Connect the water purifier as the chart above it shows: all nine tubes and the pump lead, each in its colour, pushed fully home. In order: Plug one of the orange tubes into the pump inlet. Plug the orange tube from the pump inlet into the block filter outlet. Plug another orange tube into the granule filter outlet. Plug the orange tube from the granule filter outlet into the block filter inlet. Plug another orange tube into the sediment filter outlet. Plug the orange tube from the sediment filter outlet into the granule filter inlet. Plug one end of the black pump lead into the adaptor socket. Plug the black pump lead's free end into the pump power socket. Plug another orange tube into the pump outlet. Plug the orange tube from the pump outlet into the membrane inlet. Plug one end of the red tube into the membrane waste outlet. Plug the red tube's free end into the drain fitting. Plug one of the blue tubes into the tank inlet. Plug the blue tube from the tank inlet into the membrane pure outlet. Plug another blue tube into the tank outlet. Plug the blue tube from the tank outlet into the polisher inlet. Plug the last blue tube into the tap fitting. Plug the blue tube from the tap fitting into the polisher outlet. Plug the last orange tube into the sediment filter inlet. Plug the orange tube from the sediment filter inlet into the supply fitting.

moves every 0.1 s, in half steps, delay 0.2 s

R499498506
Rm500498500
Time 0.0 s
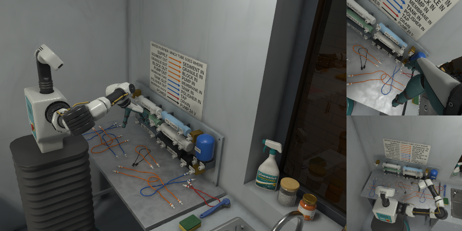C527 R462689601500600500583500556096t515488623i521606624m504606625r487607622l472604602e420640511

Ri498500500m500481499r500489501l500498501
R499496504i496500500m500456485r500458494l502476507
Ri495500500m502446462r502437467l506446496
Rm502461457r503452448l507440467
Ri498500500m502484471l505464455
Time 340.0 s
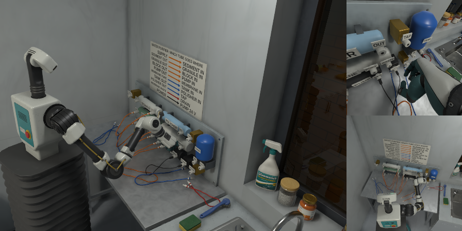C527 R513742624499591542595515471005t517532606i518562608m506543574r490540566l479539560e438740567

B492457497
B493459497
B493464497
B494467497
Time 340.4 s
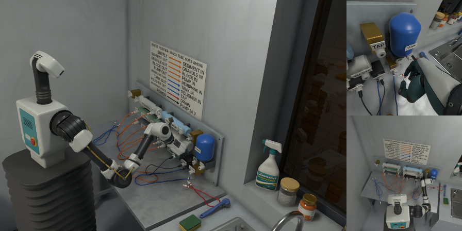C527 R526742608499591542594515470005t517532606i518562608m506543574r490540566l479539560e451740552

B495470498
B495475498
B496479498
B497484498
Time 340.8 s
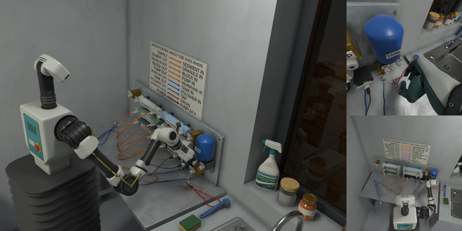C527 R533742598499591542594515470005t517532606i518562608m506543574r490540566l479539560e459740541

B498488499
B499494500
hold
hold
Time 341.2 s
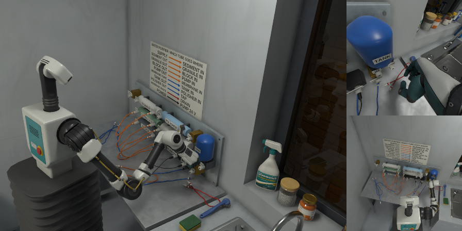C527 R536742593499591542594515469005t517532606i518562608m506543574r490540566l479539560e462740536

hold
hold
hold
R480492487497496495500
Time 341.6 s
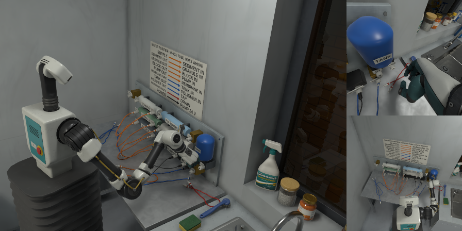C527 R536742593499591542594515469005t517532606i518562608m506543574r490540566l479539560e462740536

R460488475494488490500
R453496469486472487500
R459506471480458489500
R472516478477448493500
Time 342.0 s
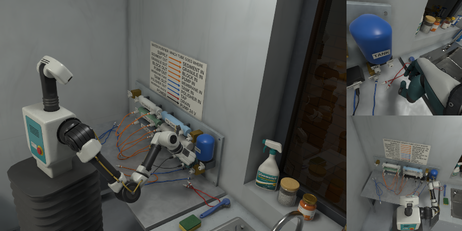C527 R529742588500593535598506483005t517532606i518562608m506543574r490540566l479539560e460741527

R485520486477446495500
R493524492478446497500
R498528498482444500500
R502532498485444503500
